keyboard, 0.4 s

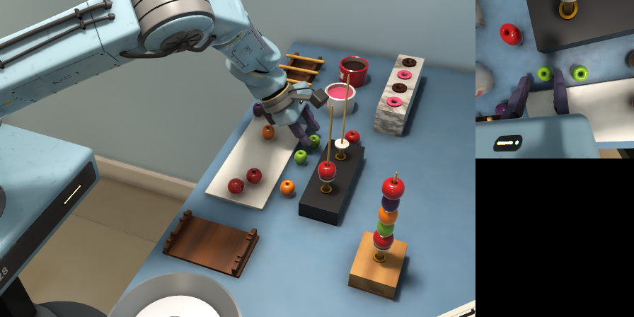R 97 709 815, 51 83 -22, -41 0 -91, 40. Camera 740, -4 68 73, 100 5 0

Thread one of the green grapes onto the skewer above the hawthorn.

> d8 f11 s3
